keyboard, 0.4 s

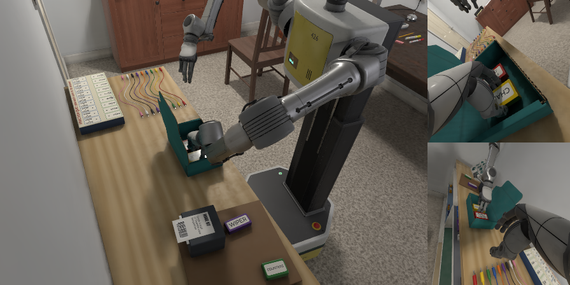R -85 732 1179, -5 97 -26, -17 -26 -95, 45, tips 14 20 134, 25 81 136, 7 81 135, -11 44 72. L -35 886 855, -9 100 -4, 42 1 -91, 47, tips 13 -17 134, 26 -80 136, 7 -80 135, -11 -46 60. Base. Camera 911, 2 69 72, 100 -3 0

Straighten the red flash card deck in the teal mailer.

L> z3 thumb -1 23 4 index 1 -12 2 middle 0 -11 3
